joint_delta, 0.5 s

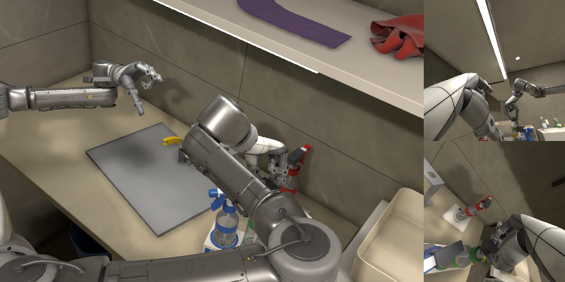R joints 87 55 -77 120 54 -101 75, 655 -191 274, 1 -41 -91, 100 -4 3, 16, tips 16 33 134, 25 64 135, 6 66 135, -11 47 60. L joints 34 57 -35 86 -2 60 101, 603 219 308, -11 -96 -27, -36 29 -89, 74, tips 9 10 133, 16 -113 134, 7 -47 81, -11 -43 72. Torso joints 713. Base. Camera 29 -606 976, 55 55 -63, 76 -65 10

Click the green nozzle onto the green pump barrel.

R493498496502492502505485t508548474i496474487m499476487r500500500 L500500500500500500500501t500501500i500500501m500500500r500500500 B500500500
